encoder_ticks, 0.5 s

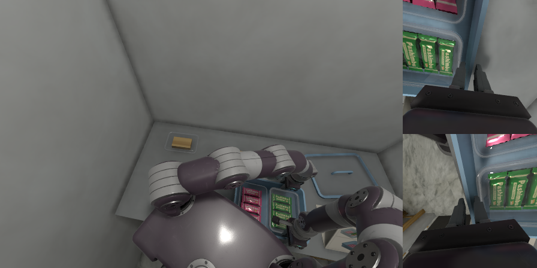R joints 9 19 87 77 -45 9 103, 235 -244 77, -18 -9 -98, 91 37 -20, 22. L joints -41 81 13 44 -1 42 -26, 462 -152 74, 2 0 -100, 93 38 2, 23. Torso joints 822. Base. Camera 0 40 936, 45 33 -83, 58 -81 0
2155,2261,3038,2923,1541,2155,3219,22,1585,2972,2191,2544,2033,2522,1751,23,822,0,0,2048

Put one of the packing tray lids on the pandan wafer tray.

2163,2252,3058,2905,1530,2145,3222,24,1586,2987,2185,2533,2047,2530,1739,24,822,0,0,2048
